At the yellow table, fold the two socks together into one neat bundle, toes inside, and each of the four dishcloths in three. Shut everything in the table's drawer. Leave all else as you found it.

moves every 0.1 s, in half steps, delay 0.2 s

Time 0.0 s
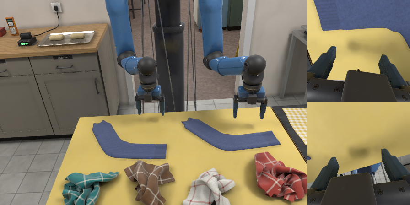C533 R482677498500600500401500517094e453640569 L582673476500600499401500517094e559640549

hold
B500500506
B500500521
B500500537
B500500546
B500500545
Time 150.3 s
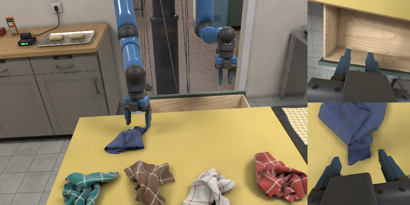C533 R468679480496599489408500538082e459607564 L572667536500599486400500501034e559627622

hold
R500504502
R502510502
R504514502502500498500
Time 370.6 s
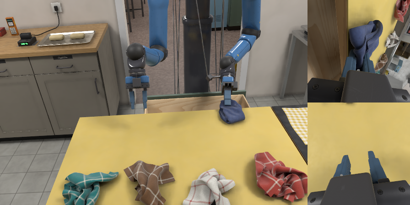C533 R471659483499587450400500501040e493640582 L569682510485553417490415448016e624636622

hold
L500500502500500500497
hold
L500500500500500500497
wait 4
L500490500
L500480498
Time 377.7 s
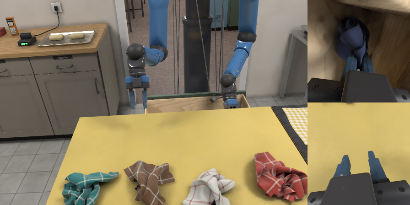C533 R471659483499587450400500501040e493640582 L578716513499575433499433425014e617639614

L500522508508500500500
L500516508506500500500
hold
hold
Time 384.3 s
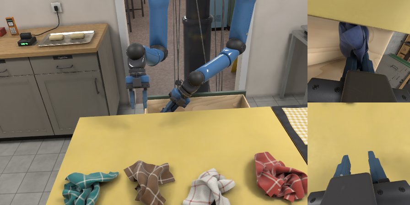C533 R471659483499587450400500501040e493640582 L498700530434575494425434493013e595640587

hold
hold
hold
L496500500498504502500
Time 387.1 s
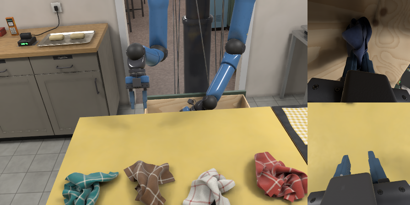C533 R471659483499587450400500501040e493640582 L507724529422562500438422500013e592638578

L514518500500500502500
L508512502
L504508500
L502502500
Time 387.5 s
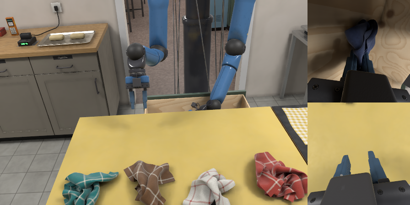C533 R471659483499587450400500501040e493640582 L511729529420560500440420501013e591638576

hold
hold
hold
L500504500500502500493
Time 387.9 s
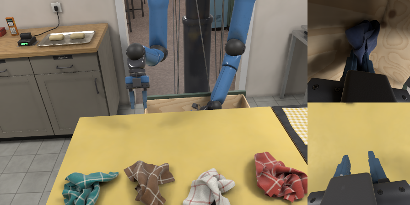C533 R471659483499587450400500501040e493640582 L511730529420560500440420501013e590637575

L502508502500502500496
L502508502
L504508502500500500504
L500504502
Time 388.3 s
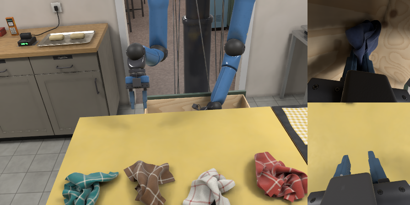C533 R471659483499587450400500501040e493640582 L511731529420560501440420501013e590637573

L498500502500500500508
L496494500
L496494500500500500506
L496494502
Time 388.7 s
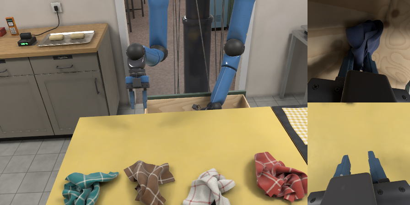C533 R471659483499587450400500501040e493640582 L511732529420560501440420501024e589636572

L496492500500500500504
L498492500
hold
L508496500
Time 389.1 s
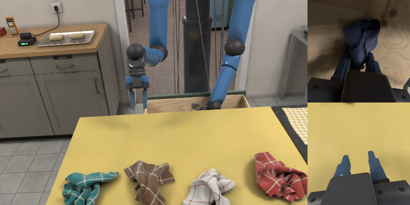C533 R471659483499587450400500501040e493640582 L510730529420560501440420501034e590637574

L518496500
L528496500
L532496502
L534496500
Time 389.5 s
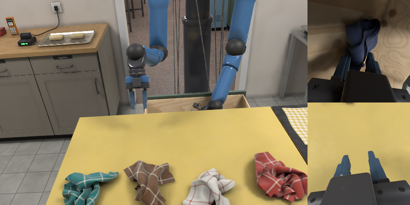C533 R471659483499587450400500501040e493640582 L513729529420561501439420501034e592638576

L536496500
L536492500
L536486502500500498500
L538474502500500492500
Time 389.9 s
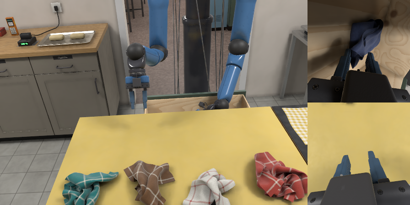C533 R471659483499587450400500501040e493640582 L522728529420560501440420501034e598640582

L540460504500500486500
L540450506500500482500
L542446504500498480500
L540444504498498478500
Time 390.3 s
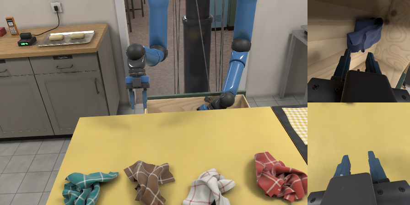C533 R471659483499587450400500501040e493640582 L530721530425566501434425501034e603641590

L538442504496498480500
L538438504492498480500
L538434504488496480500
L538430506484494478500
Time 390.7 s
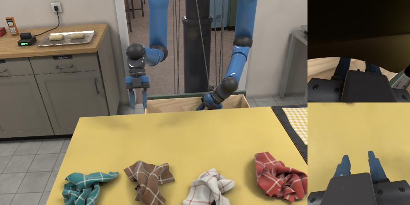C533 R471659483499587450400500501040e493640582 L540707531438579496421438502034e609641603

L538426506480494476500
L538420504478494476500
L536420504476492478500
L528436504480494482500
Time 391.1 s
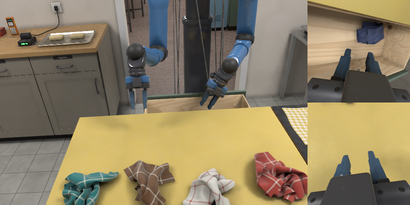C533 R471659483499587450400500501040e493640582 L548692532451586484413452505034e613640611

L518456502486496486500
L508476500
L500492500498500498500
hold
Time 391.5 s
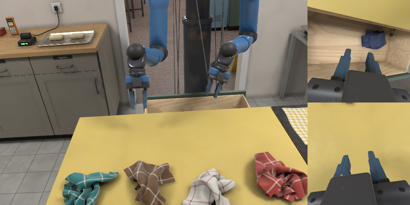C533 R471659483499587450400500501040e493640582 L554679532463588470407464506034e619639616

hold
L508484490496498494503
L518466478492496486504
L526454464490496480500
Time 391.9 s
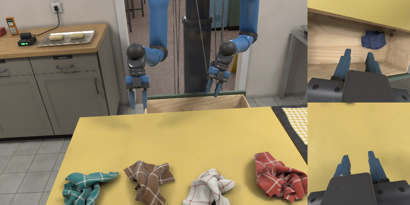C533 R471659483499587450400500501040e493640582 L554679532464588470407465507034e619639616

L532448452490494478506
L534454442492494478500
L536468436494496482500
L538484430496496486500
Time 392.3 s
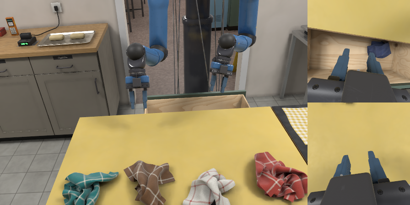C533 R471659483499587450400500501040e493640582 L561667521480590461402481505040e613641608

L540496426498498488500
L542500420500498490500
L542500414500498490500
L540500408500498492500
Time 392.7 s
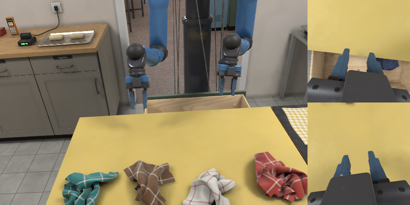C533 R471659483499587450400500501040e493640582 L570666505489591459401490503040e606642597

L540498404500498494500
L538498404500498494500
L534500406500498494500
L530502410
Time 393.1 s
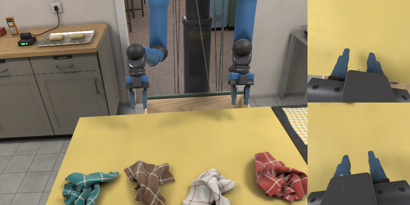C533 R471659483499587450400500501040e493640582 L577666486494591460400495502040e602641584

L526506410500500496500
L524514410498500496500
L524520410498498496500
L520526410
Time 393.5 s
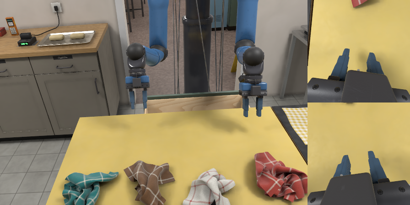C533 R471659483499587450400500501040e493640582 L584667466498592460400498502040e600636566

L518528412498500498500
L512524430
L508516452
L502508478
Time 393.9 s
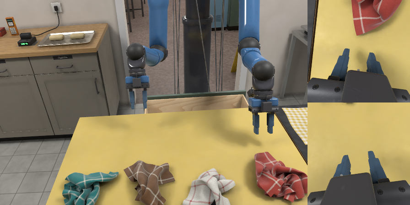C533 R471659483499587450400500501040e493640582 L589673444500592460400500501040e600626547

hold
hold
hold
hold
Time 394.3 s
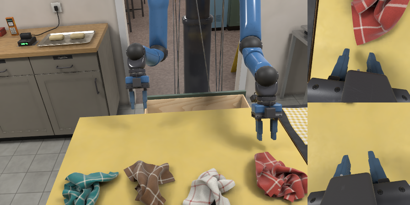C533 R471659483499587450400500501040e493640582 L589674442500591459400500501040e600625545

hold
L498500500498494502500
L494500498496486504500
L492500498496480506500
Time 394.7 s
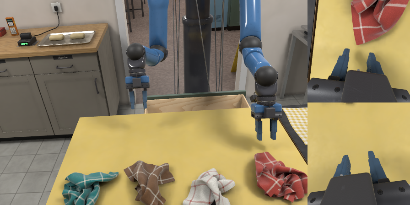C533 R471659483499587450400500501040e493640582 L589674442500591459400500500040e599625545

L492500500494476506500
L492500500492474508500
L490498500492474508500
L492498498492476508500
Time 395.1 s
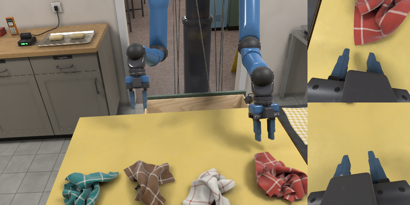C533 R471659483499587450400500501040e493640582 L587675441503589455402494482040e598626547

L492500498492476508500
L492500498492474508500
L492500500492474510497
L492500500492476510500
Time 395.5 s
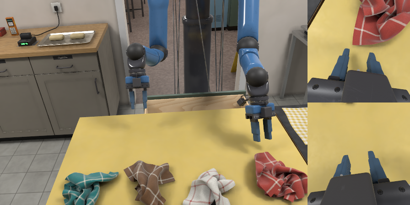C533 R471659483499587450400500501040e493640582 L585674441506587451408486464040e597627548

L494500498492476508500
L494500498492474508497
L494500498494474510500
L494500498492476510500
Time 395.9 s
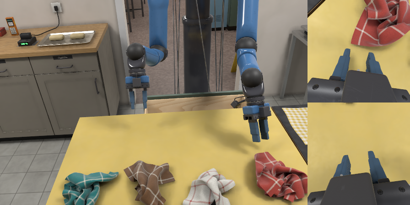C533 R471659483499587450400500501040e493640582 L584675441510584447418477448037e595628550

L496498498492476510500
L496500500492476510500
L496500498492476510500
L498500498492476508500
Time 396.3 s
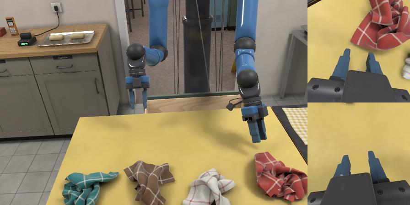C533 R471659483499587450400500501040e493640582 L583675440514582445431468435037e594628550

L496498498492476510500
L496500498492476510500
L500500498492476510500
L500500498492476512500
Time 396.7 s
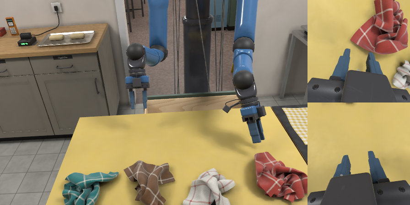C533 R471659483499587450400500501040e493640582 L582675440518580443447459426037e593627550

L500502500492476512500
L500502500490476512500
L500504498490474512500
L500506498488472514500
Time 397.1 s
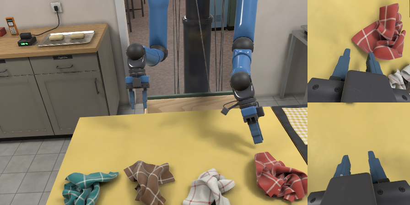C533 R471659483499587450400500501040e493640582 L582675439521578442464451421037e592627550

L500504498486474514500
L502504500492484508500
hold
hold
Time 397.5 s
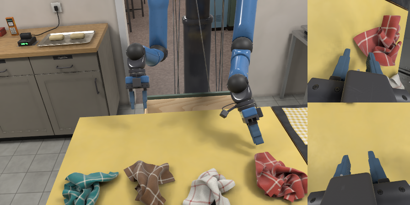C533 R471659483499587450400500501040e493640582 L582676439525575440486441420037e591627550

hold
hold
hold
L500498502
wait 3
L500504500494488506500
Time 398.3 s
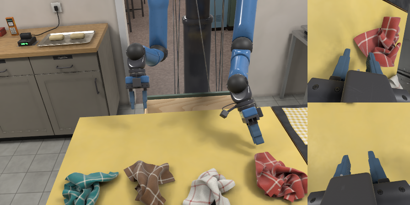C533 R471659483499587450400500501040e493640582 L582676439526575440486441420037e591627551

L500508498486474512500
L500510498484470514500
L500508498484472516500
L502508498484474514500
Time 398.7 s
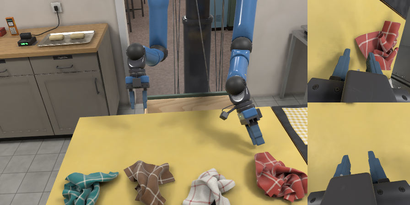C533 R471659483499587450400500501040e493640582 L582678439529573438502435424037e590627550

L504510500486476512500
L502510500486478512500
L502506498488480510500
L502506498492484508500
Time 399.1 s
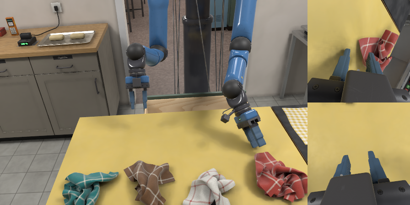C533 R471659483499587450400500501040e493640582 L583680438534569436523428435037e589627550

L502504496492490506500
L502502496494494504500
L502500496498496502500
L504500496
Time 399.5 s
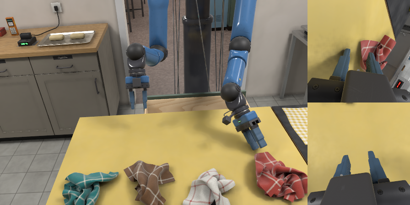C533 R471659483499587450400500501040e493640582 L583681438536567435532426441037e589626549

L504500494
L504500492
L506500492
L506500492
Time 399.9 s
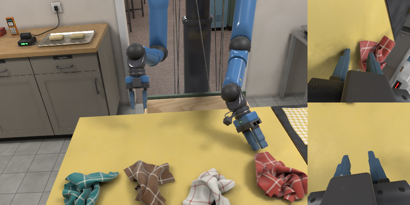C533 R471659483499587450400500501040e493640582 L584681436537567435533426442037e589625548

L506500490
L506500488
L508500488
L508500490
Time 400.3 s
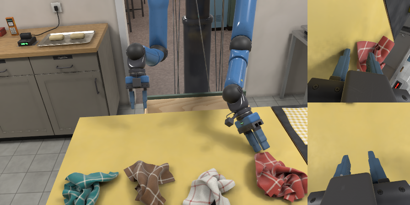C533 R471659483499587450400500501040e493640582 L585681434537567435533426442037e589624546

L508500488
L508500488
L508500486
L506500490
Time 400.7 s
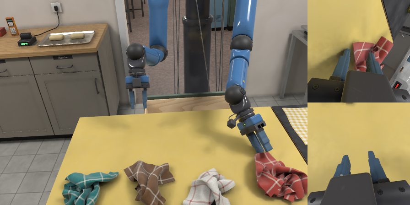C533 R471659483499587450400500501040e493640582 L587681432537567435533426442037e589622543

L504500492
hold
hold
hold
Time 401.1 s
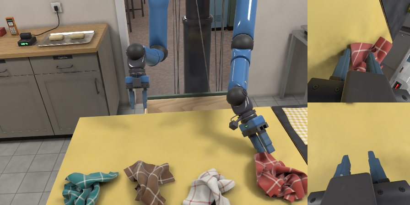C533 R471659483499587450400500501040e493640582 L587681430537567435533426442037e589620541

hold
L500500500500500500495
hold
L502502500
hold
L500500500500500500493
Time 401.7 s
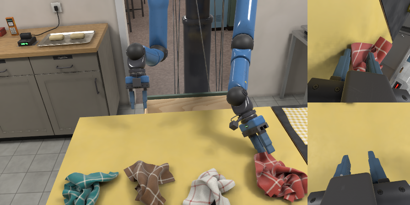C533 R471659483499587450400500501040e493640582 L587681430537567435533426442032e589620541

L500500502
L500502502500500500493
L500504502
L500502502500500500492
